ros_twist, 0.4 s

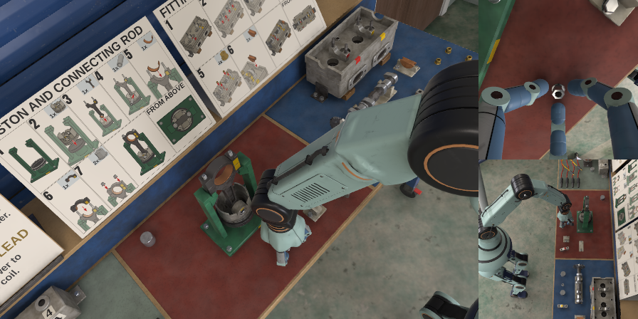R 430 168 18, 0 -1 -100, -100 -5 0, 26, tips 0 -21 147, 18 11 146, -18 10 147. Base. Camera 188 358 863, 48 -28 -83, -70 -70 -17

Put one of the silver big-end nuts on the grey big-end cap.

twist: {linear: {x: -0.001, y: 0.000, z: -0.013}, angular: {x: 0.00, y: 0.00, z: 0.00}}
gripper: {position: 0.021}
thumb: {thumb_x: 0.000, thumb_y: 0.013, thumb_z: 0.000}
index: {index_x: -0.011, index_y: -0.006, index_z: 0.000}
middle: {middle_x: 0.012, middle_y: -0.006, middle_z: 0.001}
cmd_vel: {linear: {x: 0.000, y: 0.000}, angular: {z: 0.000}}
